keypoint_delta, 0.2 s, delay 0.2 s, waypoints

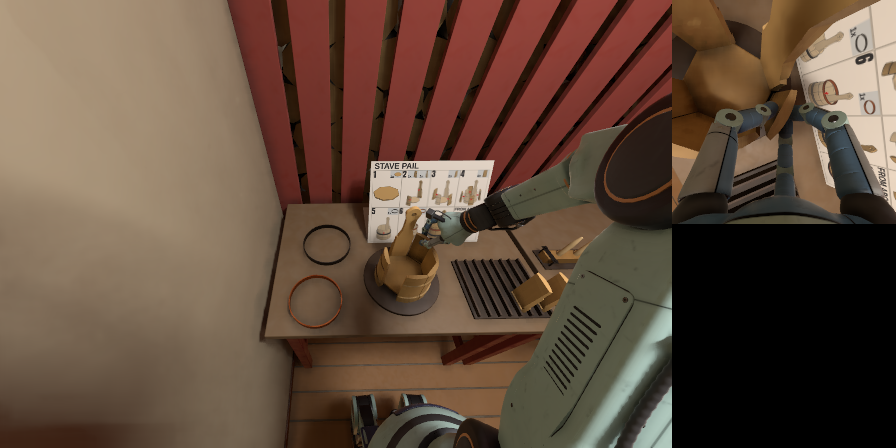R 281 560 422, -37 88 31, 67 2 74, 9, tips 0 -16 147, 9 7 144, -8 7 145. Base. Camera 700, 0 76 65, 100 0 0

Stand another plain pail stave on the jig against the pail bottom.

R494502494505501506493500493t500515492i501491498m500490497 B499500500
